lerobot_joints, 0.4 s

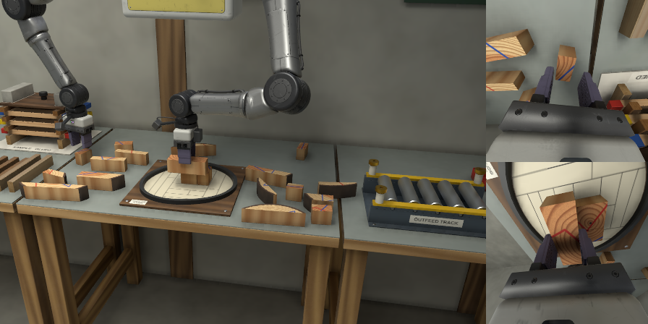R joints -29 15 -68 107 -22 -82 -19, -34 0 917, 1 0 -100, 100 -1 1, 39. L joints 37 68 -127 103 5 -31 -98, 109 433 877, 1 0 -100, 29 96 0, 43. Torso joints 631. Base. Camera -1248 -352 1454, 91 13 -40, 15 -99 2
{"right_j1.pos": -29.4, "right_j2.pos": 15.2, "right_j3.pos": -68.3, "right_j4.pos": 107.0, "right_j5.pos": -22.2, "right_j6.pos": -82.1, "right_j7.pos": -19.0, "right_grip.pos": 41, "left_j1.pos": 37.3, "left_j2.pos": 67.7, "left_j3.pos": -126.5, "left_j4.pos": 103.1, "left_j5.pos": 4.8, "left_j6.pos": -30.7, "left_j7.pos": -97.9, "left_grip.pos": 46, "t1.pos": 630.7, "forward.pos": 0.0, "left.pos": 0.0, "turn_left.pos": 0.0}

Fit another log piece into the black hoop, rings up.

{"right_j1.pos": -28.1, "right_j2.pos": 14.5, "right_j3.pos": -67.5, "right_j4.pos": 101.1, "right_j5.pos": -21.3, "right_j6.pos": -77.4, "right_j7.pos": -17.9, "right_grip.pos": 32, "left_j1.pos": 35.2, "left_j2.pos": 65.8, "left_j3.pos": -125.5, "left_j4.pos": 100.7, "left_j5.pos": 3.5, "left_j6.pos": -30.4, "left_j7.pos": -96.0, "left_grip.pos": 46, "t1.pos": 630.7, "forward.pos": 0.0, "left.pos": 0.0, "turn_left.pos": 0.0}
